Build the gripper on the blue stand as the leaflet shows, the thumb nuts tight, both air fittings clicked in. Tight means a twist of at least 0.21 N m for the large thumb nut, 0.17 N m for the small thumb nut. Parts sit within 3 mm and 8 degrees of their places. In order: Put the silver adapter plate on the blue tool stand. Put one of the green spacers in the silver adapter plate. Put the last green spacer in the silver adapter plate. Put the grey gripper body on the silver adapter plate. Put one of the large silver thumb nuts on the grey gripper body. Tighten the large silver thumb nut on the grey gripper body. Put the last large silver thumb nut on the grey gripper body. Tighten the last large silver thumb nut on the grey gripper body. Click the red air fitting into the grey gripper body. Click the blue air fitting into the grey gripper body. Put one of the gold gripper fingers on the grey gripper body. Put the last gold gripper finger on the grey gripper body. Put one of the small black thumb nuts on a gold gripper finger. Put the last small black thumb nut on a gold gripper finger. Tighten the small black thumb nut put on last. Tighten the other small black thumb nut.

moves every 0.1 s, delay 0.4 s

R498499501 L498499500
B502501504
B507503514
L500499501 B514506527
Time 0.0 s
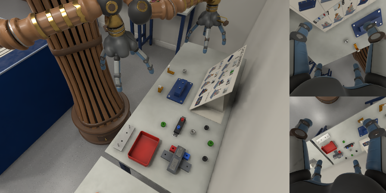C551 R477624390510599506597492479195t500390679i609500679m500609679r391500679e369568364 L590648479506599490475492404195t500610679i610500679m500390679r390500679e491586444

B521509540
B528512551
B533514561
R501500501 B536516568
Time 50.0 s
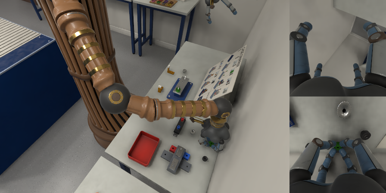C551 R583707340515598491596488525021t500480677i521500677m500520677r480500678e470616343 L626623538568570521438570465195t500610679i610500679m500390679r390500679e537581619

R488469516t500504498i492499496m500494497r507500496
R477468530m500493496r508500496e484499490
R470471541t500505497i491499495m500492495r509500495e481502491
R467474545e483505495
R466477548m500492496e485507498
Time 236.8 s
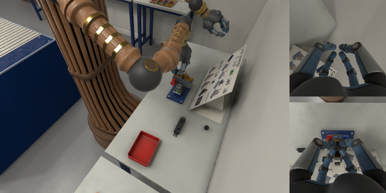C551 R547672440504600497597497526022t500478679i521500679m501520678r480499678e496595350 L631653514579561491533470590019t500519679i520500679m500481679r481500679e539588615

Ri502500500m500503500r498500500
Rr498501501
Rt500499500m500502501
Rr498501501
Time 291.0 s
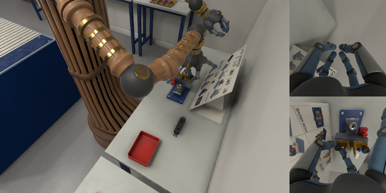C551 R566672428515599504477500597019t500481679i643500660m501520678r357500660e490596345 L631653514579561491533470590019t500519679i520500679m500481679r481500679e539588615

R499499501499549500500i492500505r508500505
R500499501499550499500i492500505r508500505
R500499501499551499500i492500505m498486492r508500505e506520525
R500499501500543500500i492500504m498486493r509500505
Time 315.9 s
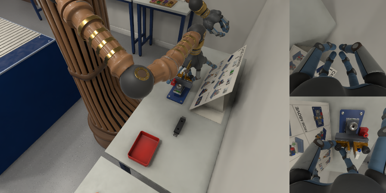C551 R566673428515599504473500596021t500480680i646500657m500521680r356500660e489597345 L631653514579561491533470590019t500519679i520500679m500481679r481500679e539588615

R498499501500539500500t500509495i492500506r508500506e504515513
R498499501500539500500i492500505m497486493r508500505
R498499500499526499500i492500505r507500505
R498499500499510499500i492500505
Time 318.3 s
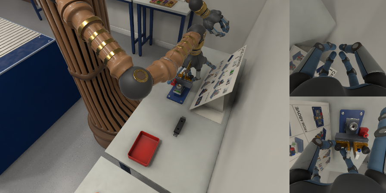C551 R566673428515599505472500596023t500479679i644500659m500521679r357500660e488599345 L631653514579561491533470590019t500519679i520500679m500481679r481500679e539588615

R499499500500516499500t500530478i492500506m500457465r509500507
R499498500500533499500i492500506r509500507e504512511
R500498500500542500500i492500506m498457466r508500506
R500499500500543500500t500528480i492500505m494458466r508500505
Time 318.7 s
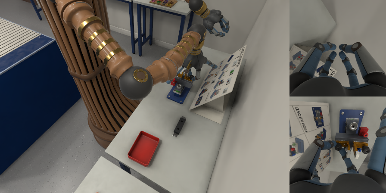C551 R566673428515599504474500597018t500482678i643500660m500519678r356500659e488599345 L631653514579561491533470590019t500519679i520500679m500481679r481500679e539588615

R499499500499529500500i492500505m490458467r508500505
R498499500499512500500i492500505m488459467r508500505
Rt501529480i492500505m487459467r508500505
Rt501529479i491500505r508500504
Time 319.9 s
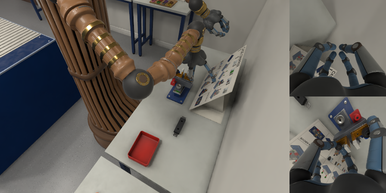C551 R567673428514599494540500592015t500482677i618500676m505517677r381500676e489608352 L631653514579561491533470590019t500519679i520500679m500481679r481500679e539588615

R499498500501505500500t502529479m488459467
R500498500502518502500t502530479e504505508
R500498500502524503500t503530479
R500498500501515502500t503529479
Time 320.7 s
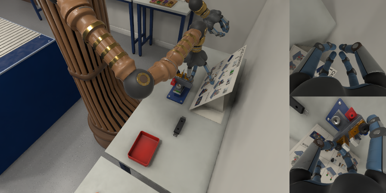C551 R567673428509599493560500580016t500482678i618499676m503517677r384500677e490610355 L631653514579561491533470590019t500519679i520500679m500481679r481500679e539588615

R499498500500519500500t503530479
R499498500500524500500t503530479
R499498500500515499500t503530479m488459467
Rt503530479
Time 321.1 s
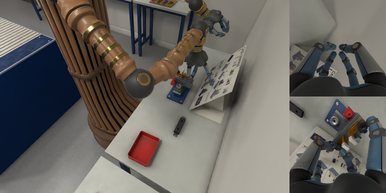C551 R567673428508599493563500578016t500482678i617500677m503517677r384500677e491611355 L631653514579561491533470590019t500519679i520500679m500481679r481500679e539588615

Rt503530479
Rt503530479
R500498500500506500500t503530479
R500498500500519500500t503530479m487459467e503504507
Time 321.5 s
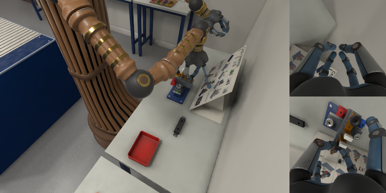C551 R566673428507599491578500563016t500482678i616500677m503517677r384500677e490614358 L631653514579561491533470590019t500519679i520500679m500481679r481500679e539588615

R499498500501524500500t503530479e505500506
R499498500500515500500t504530478
Rt504530479
Rt504530479
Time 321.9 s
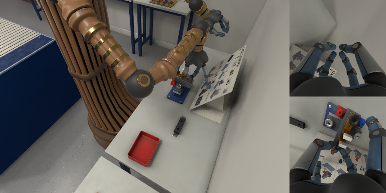C551 R566673427506599490585500553016t500482678i616500677m503517677r384500677e491615359 L631653514579561491533470590019t500519679i520500679m500481679r481500679e539588615

Rt504530478m486459467
R499498500501500499500t502519488m495472481
R499498501501496499500t500503499m498495498
R498498501500494500500t500499500m500501500
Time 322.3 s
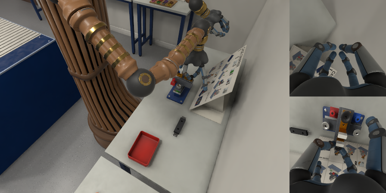C551 R566673427504599489591501542016t500482678i616500677m503517677r384500677e492614360 L631653514579561491533470590019t500519679i520500679m500481679r481500679e539588615

R498498502500494500500t500499500m499502500
R498499502500496500500t500499499m499502499
Rt500499499m500502500
R498495500m500502500
R498484499t500500499e505489496
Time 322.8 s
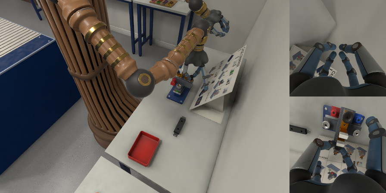C551 R566673428505599490588500547019t500480679i616500677m504518678r384500677e491614359 L631653514579561491533470590019t500519679i520500679m500481679r481500679e539588615

R496475500500495500500t500500499e511473489
R489469504500484500500i507500497m499502501r493500497e511466485
R483470508500474500500t500499501i517500491m498502501r483500491e506472486
R478476511499469499500t500499501i520500488m498503501r483500490e502480488
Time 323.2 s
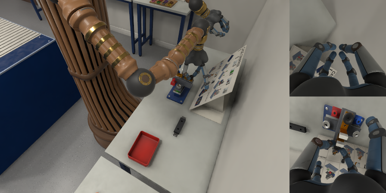C551 R566671428506599490586500550024t500477678i616500677m503521678r384500677e492612358 L631653514579561491533470590019t500519679i520500679m500481679r481500679e539588615

R476483511499467499500t500499501i520500486r485500490e499484488
R476488511500466500500r488500491e498486489
R476493512500466500500t500499500i509500492m499501500r488500491e497488490
R475499512500466500500i505500496r491500493e496491491
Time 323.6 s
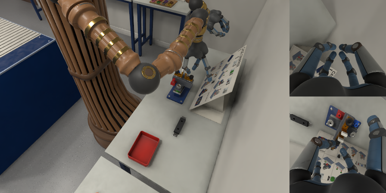C551 R562659431509599492569500572026t500477678i627500672m502522678r373500672e495600352 L631653514579561491533470590019t500519679i520500679m500481679r481500679e539588615

R478507511500466499500e494494491
R484519507500467499500i502500499r498500498e492498491
R490528503501471500500
R495530500501480500500
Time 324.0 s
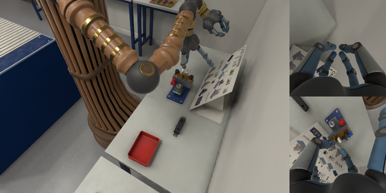C551 R552655437514599496524500597029t500476678i643500660m500524679r358500661e493594347 L631653514579561491533470590019t500519679i520500679m500481679r481500679e539588615

R498526499501489500500i501500499r497500497
R499519499
R499512499
R498505500500500499500
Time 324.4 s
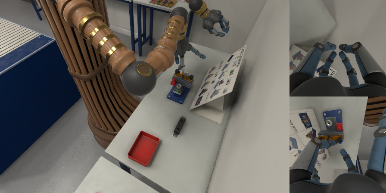C551 R546664440515599503478500598029t500475678i645500659m500524679r356500660e490595344 L631653514579561491533470590019t500519679i520500679m500481679r481500679e539588615

hold
hold
hold
R499499499500501500500t500504500m500496500r498500498
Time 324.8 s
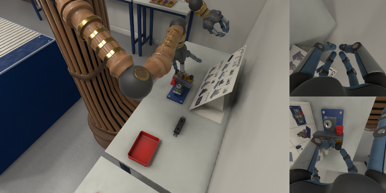C551 R546672440515599505472500596029t500475678i645500659m500524679r356500660e488598344 L631653514579561491533470590019t500519679i520500679m500481679r481500679e539588615

hold
R499499499500501500500t500504500m500496500
R498499499500501500500t500504500m500495500r497500497
R498499500500501500500t500504501m500500499
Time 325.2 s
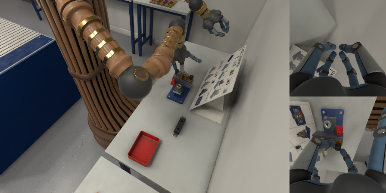C551 R546672440515599504472500596029t500476678i645500659m500524679r356500660e488598344 L631653514579561491533470590019t500519679i520500679m500481679r481500679e539588615

R499500500500505500500t500500499m500498499
R499500500500521500500t500503497i500500499m500492496r498500498
R498500501500539500500t500507495i496500503m500486493r502500501
R499499501500548500500t500509495i492500506m499485492r506500505e502526520
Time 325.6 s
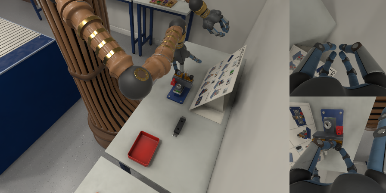C551 R546671440515599504474500596021t500481679i645500659m500521680r358500661e488598344 L631653514579561491533470590019t500519679i520500679m500481679r481500679e539588615

R499499501499550500500i493500506r507500505
R500499501499551499500i495500504m498487493r505500504
R500499501499552499500i497500502r505500503
R500499501500553500500r506500504e500529528
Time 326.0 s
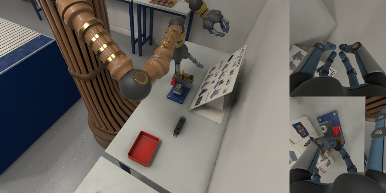C551 R546672440515599499514499599019t500481678i639500664m501519678r361500664e488604347 L631653514579561491533470590019t500519679i520500679m500481679r481500679e539588615

R500499500500552500500
R500499500499537500500i498500501m497488494r506500503
R499499500499515499500i497500502
R499499499499503499500i496500502r504500502
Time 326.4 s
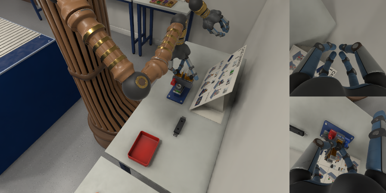C551 R546672440508599488585500552018t500481678i630500670m502519678r370500670e487620361 L631653514579561491533470590019t500519679i520500679m500481679r481500679e539588615

Ri496500502r506500503
Rt500508496i498500501m497489494
R499499500500499500500t500504498i501500499m499495497r501500501e504494497
R499499500500498500500t500499500i503500499m500501500r496500498e506489494
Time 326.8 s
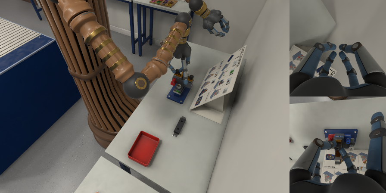C551 R546672440503599485598500521018t500481678i627500672m501519678r376500673e487625366 L631653514579561491533470590019t500519679i520500679m500481679r481500679e539588615

R499499499500489500500e509479487
R498499499500476500500t500498500m500502500
R498499498500468500500m500502500e505477481
R498499499501462500500
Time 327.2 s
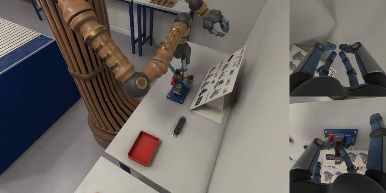C551 R546672440503599485598500522020t500480678i627500672m501520678r378500675e488623365 L631653514579561491533470590019t500519679i520500679m500481679r481500679e539588615

R497499499501454500500i501500499
R497499498501449500500t500499500i508500494m500502500r491500494e501469475
R498499498501450500500i510500493r490500493
R498499498501452500500t500498500i510500493r486500490
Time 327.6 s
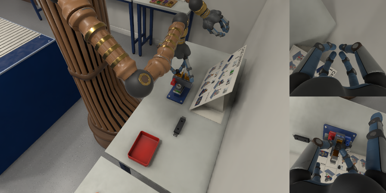C551 R547672440510599487578500563024t500478678i627500672m501522678r376500673e490613357 L631653514579561491533470590019t500519679i520500679m500481679r481500679e539588615

R499499498501453500500i515500488m499501501r488500491
R499499498501456500500t500499501i510500492r490500493e500472485
R498499499500473500500i509500493r493500495
R498499499500491500500i509500492r496500497
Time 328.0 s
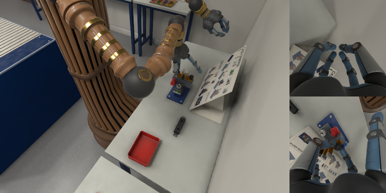C551 R546672440516599498514500599027t500477678i633500668m501523678r366500667e490600347 L631653514579561491533470590019t500519679i520500679m500481679r481500679e539588615

Ri505500496
Ri503500497r499500499
R499499500t500503500m500496500
Rt500505500m500494500
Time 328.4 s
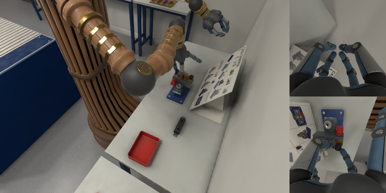C551 R546672439515599504472501596028t500476679i643500661m500524679r355500659e490592343 L631653514579561491533470590019t500519679i520500679m500481679r481500679e539588615

R499499500500501500500t500506500
Rm500497499
R498500499500501500500t500503498i503500497m500494496r499500499
R498500499501502500500t500506495i499500500m500488493r503500502
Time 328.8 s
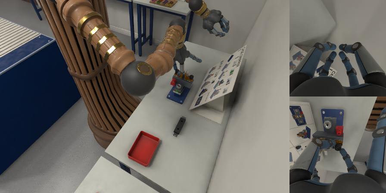C551 R546672440515599504472500596023t500479679i643500661m500522680r355500659e490592343 L631653514579561491533470590019t500519679i520500679m500481679r481500679e539588615

R499499499500505500500t500509494i495500504m500484491r507500506
R499499500500520500500i493500505m500485492r509500507
R498499501500537500500i495500504r507500505
R498499501500546500500i497500502r506500504
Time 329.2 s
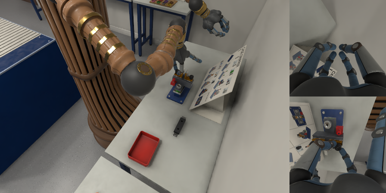C551 R546672440515599504474500597019t500481679i641500662m500520679r357500661e490593343 L631653514579561491533470590019t500519679i520500679m500481679r481500679e539588615

R499499501499549500500i499500501r506500504e503527521
R499499501499551500500m498486492r507500504
R499499501499552499500i498500501r507500504
R500499501499553499500e501529526
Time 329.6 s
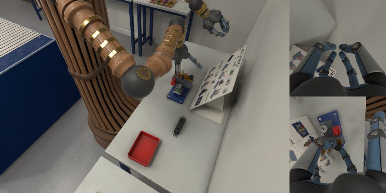C551 R546672440515599497521499598018t500481678i631500670m501519678r368500669e490602348 L631653514579561491533470590019t500519679i520500679m500481679r481500679e539588615

R500499501500553500500m498486493r506500503
R500499500500539500500i496500502
R499499500499517500500
Ri495500503m498487493r504500502
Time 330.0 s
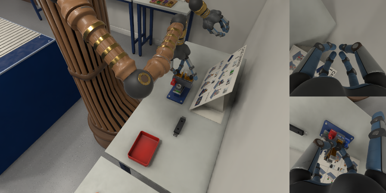C551 R546672440508599487584500554018t500481678i628500671m501519678r375500673e490615358 L631653514579561491533470590019t500519679i520500679m500481679r481500679e539588615

R499499500500500499500i495500503r504500502
hold
Ri498500501
Rt500504498i501500500m499494497r500500499e505494498
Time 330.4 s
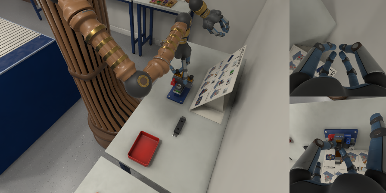C551 R546672440503599485598501521018t500481678i625500673m501519678r380500675e489621364 L631653514579561491533470590019t500519679i520500679m500481679r481500679e539588615

R499499500500499500500t500499500i502500499m501500500r499500499e507489495
R498499499500485500500m500501500e507483490
R498499499500463500500t500499500m500502500
R497499498500450500500t500498500m500502500r499500500
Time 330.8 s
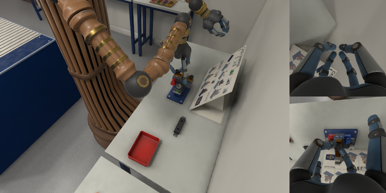C551 R546672440503599485598500521018t500481678i622500675m500519678r383500677e490620363 L631653514579561491533470590019t500519679i520500679m500481679r481500679e539588615

R497499498501447500500t500498499m500503499e502468475
R497499498501448500500m500502500
R498499498501449500500t500499500i505500497m500502500r494500497
R498499499501451500500e499471482
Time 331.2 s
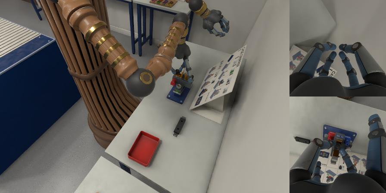C551 R547672440510599487578500563023t500478679i623500674m500521679r382500676e492611356 L631653514579561491533470590019t500519679i520500679m500481679r481500679e539588615

R499499498501453500500i512500492m500501500r485500491
R499499498501458500500i512500491m500501500r484500489
R499499498501475500500i512500491r484500489
Rt500499500i511500491r488500491
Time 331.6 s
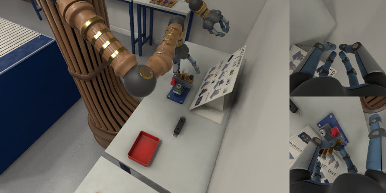C551 R546672440516599498511500599027t500476679i626500672m500523678r377500674e491597347 L631653514579561491533470590019t500519679i520500679m500481679r481500679e539588615

R498499500i508500493r492500494
Ri506500495r495500496
Rt500503500m500497500r497500497
Rt500505500m500496500
